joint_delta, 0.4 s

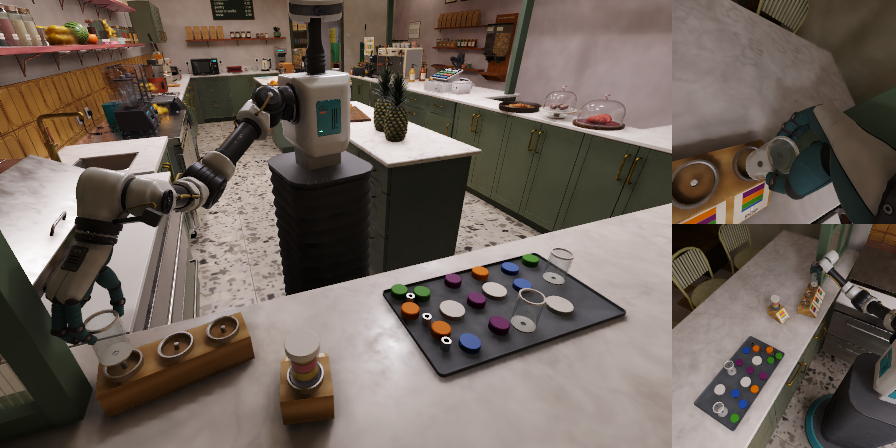R joints 42 49 65 22 -79 24, 501 -670 170, 0 0 -100, 70 -72 0, 44, tips 15 17 124, 24 76 125, 6 76 125, -10 43 56, -22 41 51. Torso joints 429. Base. Camera 1059 -516 580, -77 41 -48, 48 88 -2

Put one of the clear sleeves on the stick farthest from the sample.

R500498499498501500485t501515498i499492499m500493498r500500500l500500500 B500500500
